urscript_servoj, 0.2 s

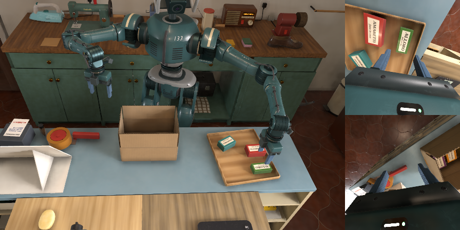R joints 91 48 -76 104 94 -104 56, 450 -216 241, 0 0 -100, 1 100 0, 80. L joints 80 69 -83 60 88 -86 -74, 469 581 115, 0 0 -100, 90 43 0, 62. Torso joints 451. Base. Camera 1307 334 1056, -70 -16 -69, -28 96 6
servoj([1.5887, 0.8381, -1.3294, 1.8072, 1.6441, -1.8160, 0.9858]) # right
rq_move(70) # right
servoj([1.3880, 1.2097, -1.4443, 1.0482, 1.5361, -1.4965, -1.2929]) # left
rq_move(111) # left
set_torso([0.451])
set_base([0.000, 0.000, 0.0000])

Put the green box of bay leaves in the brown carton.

servoj([1.3422, 1.1956, -1.4462, 1.0169, 1.5454, -1.4494, -1.3107]) # left
